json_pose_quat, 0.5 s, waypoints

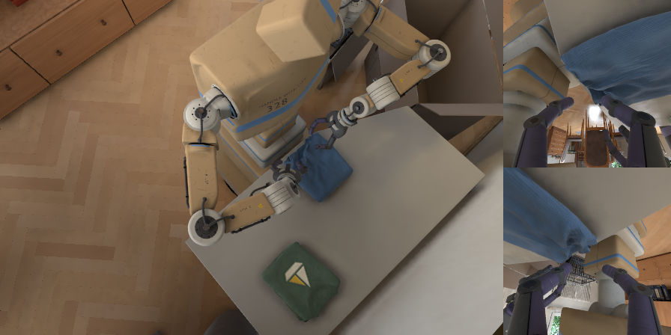R 238 -111 820, -38 52 -77, -74 -67 -9, 46, tips 0 -31 146, 0 31 146. L 227 28 802, -23 -47 -85, 92 -39 -3, 41, tips 0 29 146, 0 -28 146. Base. Camera 419 -417 1941, -22 17 -96, 65 76 -2
{"right": {"position": [0.238, -0.111, 0.820], "rotation": [0.174, -0.866, 0.368, 0.291], "gripper": 0.046, "thumb": [0.000, -0.031, 0.146], "index": [0.000, 0.031, 0.146]}, "left": {"position": [0.227, 0.028, 0.802], "rotation": [0.138, 0.799, 0.536, -0.235], "gripper": 0.041, "thumb": [0.000, 0.029, 0.146], "index": [0.000, -0.028, 0.146]}, "base": [0.000, 0.000, 0.000]}

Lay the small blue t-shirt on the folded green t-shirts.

{"right": {"position": [0.237, -0.115, 0.812], "rotation": [0.135, -0.878, 0.325, 0.324], "gripper": 0.054, "thumb": [0.000, -0.035, 0.146], "index": [0.000, 0.036, 0.146]}, "left": {"position": [0.231, 0.059, 0.808], "rotation": [0.125, 0.861, 0.386, -0.307], "gripper": 0.054, "thumb": [0.000, 0.036, 0.146], "index": [0.000, -0.036, 0.146]}}
